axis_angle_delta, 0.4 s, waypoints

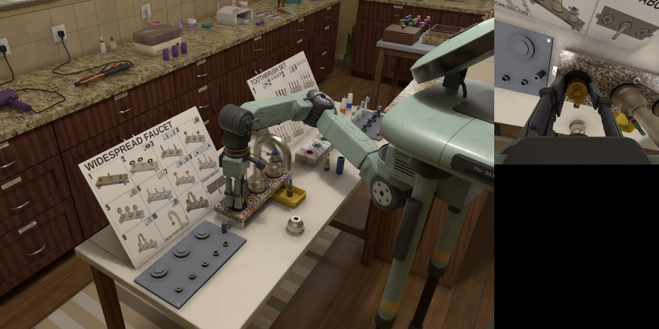R 540 307 940, 0 0 -100, 49 -87 0, 42. Base. Camera -210 918 1664, 64 -55 -54, -65 -76 0

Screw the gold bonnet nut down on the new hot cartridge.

position: 0.0 0.0 0.0; gripper: 2.4
base: 0.0 0.0 0.0
